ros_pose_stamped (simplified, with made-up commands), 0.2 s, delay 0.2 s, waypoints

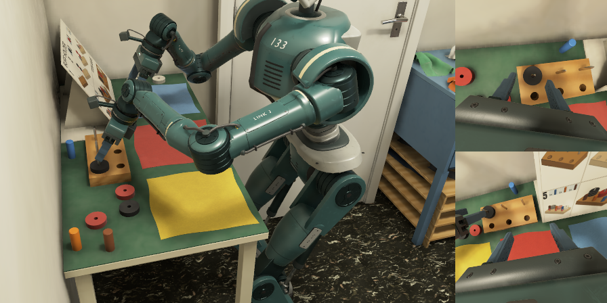R 450 -241 965, 49 0 -87, 0 -100 0, 75. L 557 -54 882, 47 -18 -86, -34 -94 1, 61. Base. Camera 572 1035 1583, -27 -79 -55, -95 30 4
right_pose: {position: {x: 0.4495, y: -0.2414, z: 0.9647}, orientation: {x: -0.967, y: 0.000, z: -0.255, w: 0.001}}
right_gripper: {position: 0.0749}
left_pose: {position: {x: 0.5565, y: -0.0540, z: 0.8820}, orientation: {x: 0.951, y: -0.164, z: 0.256, w: 0.051}}
left_gripper: {position: 0.0609}
base: {forward: 0.0000, left: 0.0000, turn_left: 0.000}

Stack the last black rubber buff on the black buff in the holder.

right_pose: {position: {x: 0.4498, y: -0.2417, z: 0.9653}, orientation: {x: -0.967, y: 0.004, z: -0.255, w: 0.000}}
left_pose: {position: {x: 0.5394, y: 0.0010, z: 0.8832}, orientation: {x: 0.952, y: -0.166, z: 0.254, w: 0.050}}
base: {forward: -0.0003, left: 0.0000, turn_left: 0.000}
